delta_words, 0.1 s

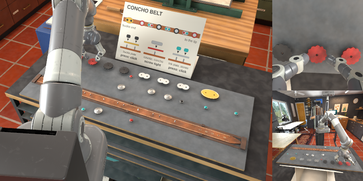R -224 903 1098, 0 100 0, -93 0 37, 37, tips 0 -32 176, 30 124 157, 0 29 178, -30 124 157. Base. Camera 958, 0 73 69, 100 -1 0

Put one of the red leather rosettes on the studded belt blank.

R down 9 tipaway 0t500500500i500500501m500500500r500500501 B500500500
